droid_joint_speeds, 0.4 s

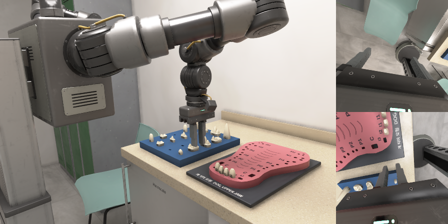R joints 107 45 -119 142 -70 -5 97, 357 -290 106, 0 -1 -100, -100 6 0, 22. L joints -23 130 19 118 -63 27 140, 414 457 268, 0 0 -100, 0 -100 0, 110. Torso joints 812. Base. Camera -233 -853 400, 62 75 -23, 76 -65 -5

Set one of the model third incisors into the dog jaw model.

[-0.05, -0.74, 0.19, -0.16, 0.10, 0.11, 0.60, 0.74, -0.01, 0.00, 0.00, -0.01, 0.01, -0.01, -0.01, 0.00, 0.003, 0.000, 0.000, 0.000]
